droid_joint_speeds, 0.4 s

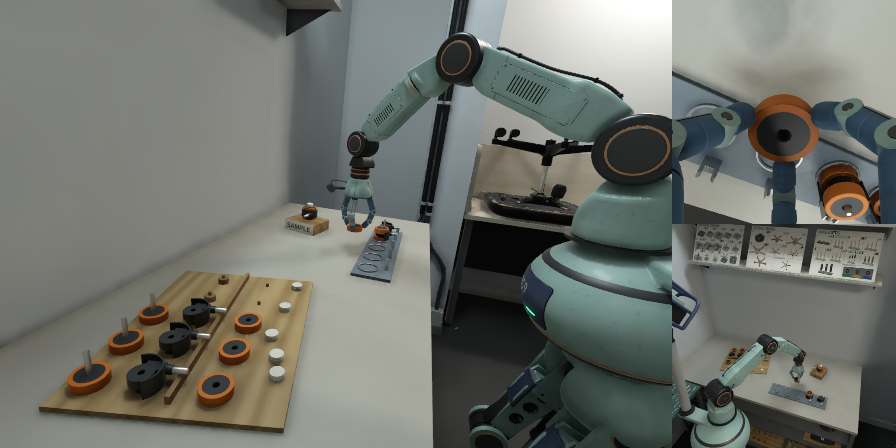R joints 29 54 74 4 47 61, 527 -294 91, -1 1 -100, -4 -100 -1, 44, tips 0 -31 146, 26 14 146, -26 15 146. Torso joints 307. Base. Camera 340 711 391, 23 -93 -29, -96 -26 9

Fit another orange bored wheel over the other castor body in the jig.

[0.36, 0.11, -0.27, 0.03, 0.16, -0.18, 0.79, 0.000, 0.000, 0.000, 0.000, 0.000, 0.000, 0.000, 0.000, 0.000, 0.000, 0.000, 0.000, 0.000]
